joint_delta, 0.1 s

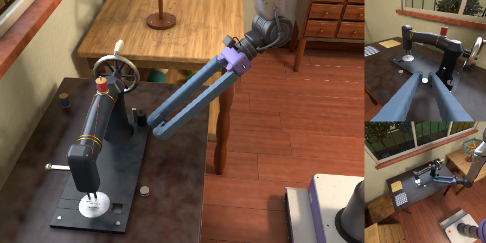R joints 97 76 119 148 67 -9, 131 -788 93, 41 -71 -57, -87 -49 0, 22. Torso joints 422. Camera 881 -644 815, -73 -8 -68, -10 99 0

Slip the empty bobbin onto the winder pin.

R555488488444473507491
